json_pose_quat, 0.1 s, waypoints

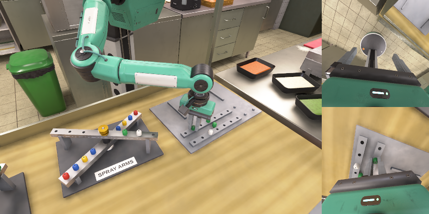R 651 -415 33, 1 0 -100, -99 -12 -1, 14. L 370 26 353, 1 0 -100, 0 -100 0, 110. Base. Camera 823 -899 549, -42 64 -65, 83 56 1
{"right": {"position": [0.651, -0.415, 0.033], "rotation": [0.005, -0.748, 0.663, -0.003], "gripper": 0.014}, "left": {"position": [0.370, 0.026, 0.353], "rotation": [0.002, 1.000, 0.000, 0.003], "gripper": 0.110}, "base": [0.000, 0.000, 0.000]}

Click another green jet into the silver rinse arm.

{"right": {"position": [0.647, -0.418, 0.048], "rotation": [0.000, -0.752, 0.660, 0.000], "gripper": 0.000}, "left": {"position": [0.371, 0.026, 0.353], "rotation": [-0.001, 1.000, 0.000, -0.001]}, "base": [0.001, 0.000, 0.000]}
